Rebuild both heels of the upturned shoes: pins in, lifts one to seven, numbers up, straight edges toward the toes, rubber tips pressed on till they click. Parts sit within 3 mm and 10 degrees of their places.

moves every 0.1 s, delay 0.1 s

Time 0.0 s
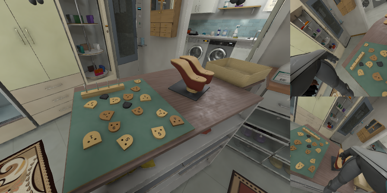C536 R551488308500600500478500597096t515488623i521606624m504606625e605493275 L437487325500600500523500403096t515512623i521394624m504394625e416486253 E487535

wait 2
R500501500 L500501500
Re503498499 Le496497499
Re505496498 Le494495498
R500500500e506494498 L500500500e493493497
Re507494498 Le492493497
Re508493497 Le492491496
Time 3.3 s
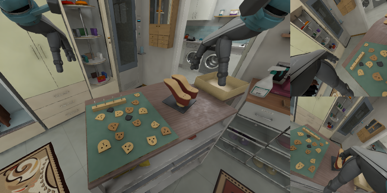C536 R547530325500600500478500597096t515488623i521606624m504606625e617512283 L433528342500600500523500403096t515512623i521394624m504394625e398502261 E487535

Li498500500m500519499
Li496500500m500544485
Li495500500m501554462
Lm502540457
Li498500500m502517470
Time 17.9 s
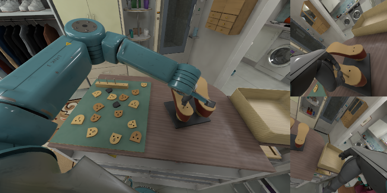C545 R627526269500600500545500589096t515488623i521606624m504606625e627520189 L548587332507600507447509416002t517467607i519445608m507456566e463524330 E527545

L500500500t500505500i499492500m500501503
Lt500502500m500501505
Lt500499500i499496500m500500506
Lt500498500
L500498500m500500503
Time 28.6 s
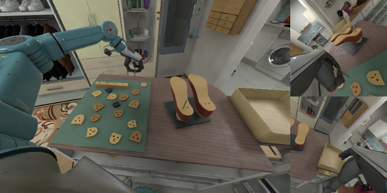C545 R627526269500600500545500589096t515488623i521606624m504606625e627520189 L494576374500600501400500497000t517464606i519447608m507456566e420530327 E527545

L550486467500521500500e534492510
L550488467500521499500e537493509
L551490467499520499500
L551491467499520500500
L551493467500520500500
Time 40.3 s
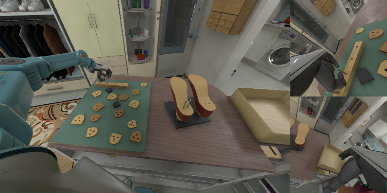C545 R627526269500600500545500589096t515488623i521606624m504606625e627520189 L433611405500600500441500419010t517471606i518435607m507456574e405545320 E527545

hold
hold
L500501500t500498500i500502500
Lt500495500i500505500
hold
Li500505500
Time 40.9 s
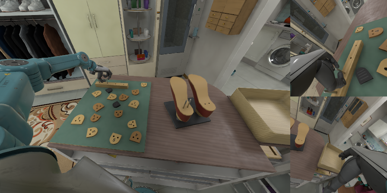C545 R627526269500600500545500589096t515488623i521606624m504606625e627520189 L433612406500600500441500419004t517467606i518439608m507456574e405545320 E527545

Li500505500
Lt500499500i500505500
Lt500498500i500505500
Lt500497500i500505500
Lt500497500i500505500
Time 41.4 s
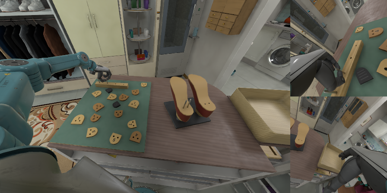C545 R627526269500600500545500589096t515488623i521606624m504606625e627520189 L433611406500600500441500419000t517465606i519446608m507456574e405545320 E527545

Lt500501499i500501499
Lt501498498i501502498m500500498
L500495500t501496497i501503497m500500497
L500489500t501497498m500500497
L500482500t500497499m500500497
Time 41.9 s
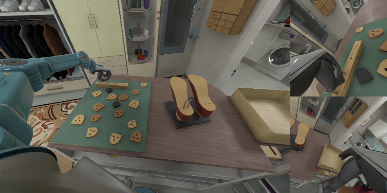C545 R627526269500600500545500589096t515488623i521606624m504606625e627520189 L433608406500600500441500419000t518464605i519447607m507456571e405544319 E527545

L501479499i500503499m500500497
L504480498m500500497
L510483495m500500497
L521484490m500500497e493489495
L533483485e493487494
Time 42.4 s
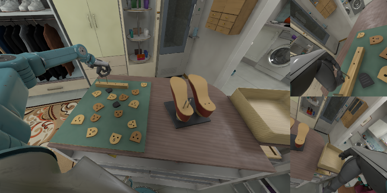C545 R627526269500600500545500589096t515488623i521606624m504606625e627520189 L437600403500600500441500419000t517464606i519447608m507456567e402540317 E527545

L544481481e495488495
L550479478e498488497
L552479476500499500500e503487502
L552478476
L552479476
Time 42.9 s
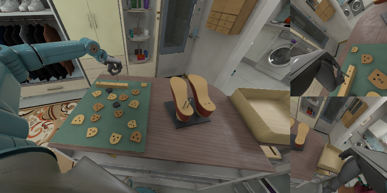C545 R627526269500600500545500589096t515488623i521606624m504606625e627520189 L465588391500600501442500419000t517464606i519447608m507456566e402533317 E527545

L553479477
L553479476499499500500
L553479476e523486511
L552480476500499499500e526484512
L552480476500499499500e530483512
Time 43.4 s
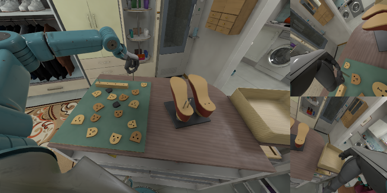C545 R627526269500600500545500589096t515488623i521606624m504606625e627520189 L490578379500600500443500418000t517464606i519447608m507456566e413526323 E527545

L552481476e534484512
L553481476e537484511
L554481476500499500500e541483509
L554482476e543485507
L554484476e546485504
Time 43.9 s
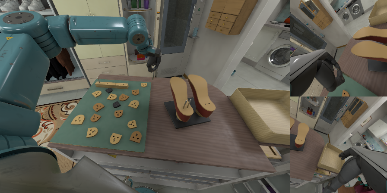C545 R627526269500600500545500589096t515488623i521606624m504606625e627520189 L521567365500600500444500417000t517464606i519447608m507456566e433518329 E527545

L554485476500499499500e547486501
L553487475e550487498
L554489475
L555491475500499500500
L555495475
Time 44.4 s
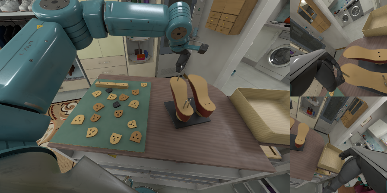C545 R627526269500600500545500589096t515488623i521606624m504606625e627520189 L547561353500600500445500416000t517464606i519447608m507456566e460512327 E527545

L555501475e555501485
L554508476e553505482
L547520479500499499500e546511483
L538529482
Re500500501 L526535488e526526493
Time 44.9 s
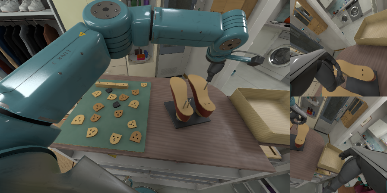C545 R627527269500600500545500589096t515488623i521606624m504606625e627520189 L575570341500600499447499415000t517464606i519447608m507456566e486517319 E527545

L515535494e514531500
L506527498e506525503
L501517500501500500500e502517503
L500508500
hold
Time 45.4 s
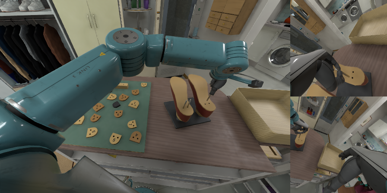C545 R627526269500600500545500589096t515488623i521606624m504606625e627520189 L577580340500600500447500415000t517464606i519447608m507456566e490527319 E527545

Lt501498500
Le500504501
hold
hold
hold
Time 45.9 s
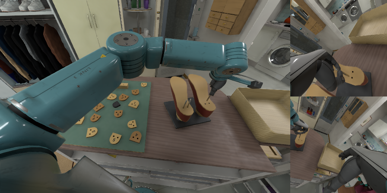C545 R627526269500600500545500589096t515488623i521606624m504606625e627520189 L577580340500600500446500416000t518464606i519447608m507456566e490528319 E527545

L499504499502500498500
L498508497503500497500
L498510497502500497500
L499508498501500498500
L500507500
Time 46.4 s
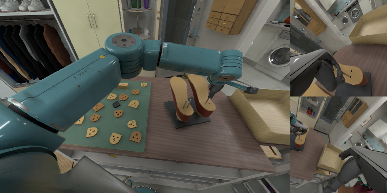C545 R627526269500600500545500589096t515488623i521606624m504606625e627520189 L577584339504600504447505416000t518464606i519447608m507456566e488530320 E527545

L500506500
L500505500
L500504500
L500503500
hold
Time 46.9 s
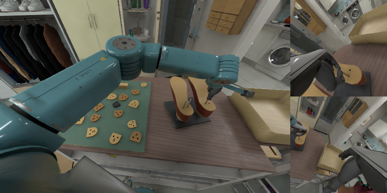C545 R627526269500600500545500589096t515488623i521606624m504606625e627520189 L577586339504600504447505416000t518464606i519447608m507456566e488531321 E527545

hold
Lt500498499
Lt500499500i500501500
Lt500501500i500499500
Lt500502500
Lt500502500i500498500
Lt500503500i499497500
Lt500505501i499493500m500500501
Lt500503500i499493500m500500504
Lt500499500m500500505
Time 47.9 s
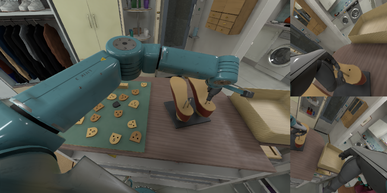C545 R627526269500600500545500589096t515488623i521606624m504606625e627520189 L577586339504600504447505416007t518470607i518440608m507456567e488531321 E527545

Lt500499500m499500506
L500498500t500499500
L500493500
L500487500500500501500m500500502
L500484500498500503500
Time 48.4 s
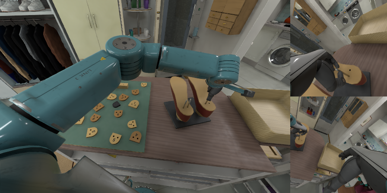C545 R627526269500600500545500589096t515488623i521606624m504606625e627520189 L577584339504600504447505416006t518468606i518437608m506457573e488530320 E527545

L500484500496500504500
L500490500
hold
L500500500e499506501
Le500507501
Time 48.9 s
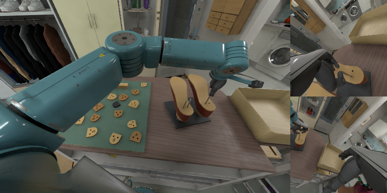C545 R627526269500600500545500589096t515488623i521606624m504606625e627520189 L577579339500600500446500416006t518468606i518437608m506457574e489529319 E527545

hold
hold
hold
Lt500495500i501505500
hold
Li501505500
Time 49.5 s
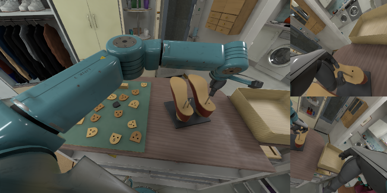C545 R627526269500600500545500589096t515488623i521606624m504606625e627520189 L577580339500600500447500416000t518464606i519441608m506457574e489530320 E527545

Li500505500
Li500505500
Lt500499500i501505500
Lt500498500i501504499
Lt500497500
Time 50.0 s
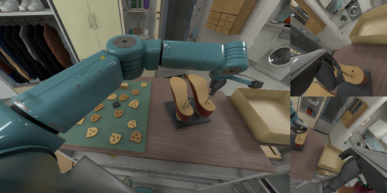C545 R627526269500600500545500589096t515488623i521606624m504606625e627520189 L577580339500600500446500416000t518462607i519448608m506457574e489530320 E527545

L500502500t500496500
L500505500t500495500
L499508500t500498498i500503498
L499511500m500500497
L499515500t501498499i501505498
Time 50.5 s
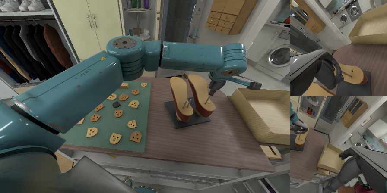C545 R627526269500600500545500589096t515488623i521606624m504606625e627520189 L577582339500600500447501416000t517459604i519448607m506456573e489531320 E527545

L500518501t501498500
L500520501
L500521500
L499518499
L499514499
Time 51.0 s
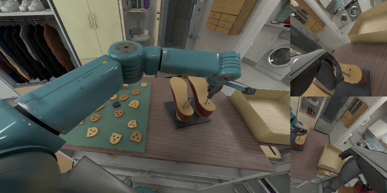C545 R627526269500600500545500589096t515488623i521606624m504606625e627520189 L577586340501600501447501415000t518459604i520448607m506457572e490534321 E527545

hold
hold
L500505500t500499501i500503499
L500498500t500504503i499496501m500500501
L501491500t500509504i499489501m500500502
L498486500t500511502i498487501m500500502
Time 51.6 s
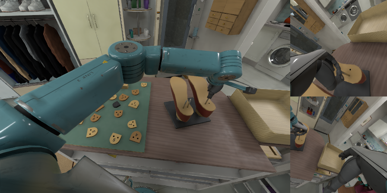C545 R627526269500600500545500589096t515488623i521606624m504606625e627520188 L577584339500600500447500416000t518463606i519444607m506457573e489533320 E527545

L488481504m500500502
L476480510
L462484518500499500500t500501500e463487518
L450490522500498500500e453489520
L444496524499498500500e447495519
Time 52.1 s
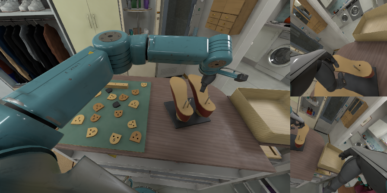C545 R627526269500600500545500589096t515488623i521606624m504606625e627520189 L562576346500600501448501415010t518471607i518435608m506457574e475528327 E527545

L443501524499498500500
L443506524500498501500
L443507525500498501500
L443508525500498501500e448505503
L444508524500498500500e449505499
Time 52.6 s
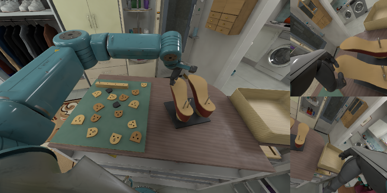C545 R627526269500600500545500589096t515488623i521606624m504606625e627520189 L531578358500600501451500413010t518471607i518435608m506457574e445530332 E527545

L444510524499498500500e450506495
L444510524499497500500e451505491
L443511524
L444512524500498501500
L444512524500498501500
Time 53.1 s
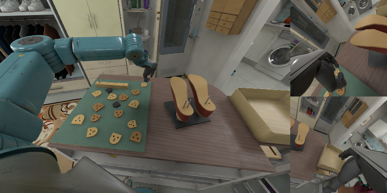C545 R627526269500600500545500589096t515488623i521606624m504606625e627520189 L502583371500600500454500411010t518471607i518435608m506457574e420534327 E527545

L444512524500497500500
L444512524
L444513524500498500500e472503483
L445512524500498501500
L445512524500497501500
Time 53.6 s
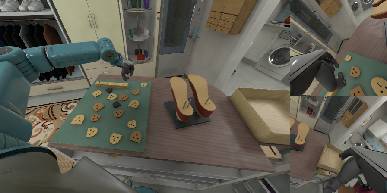C545 R627526269500600500545500589096t515488623i521606624m504606625e627520189 L472590384500600500458500409010t518471607i518435608m506457574e403537318 E527545

L444513524
L444512524500498500500
L444512524500498500500
L444512524501497500500
L445511524
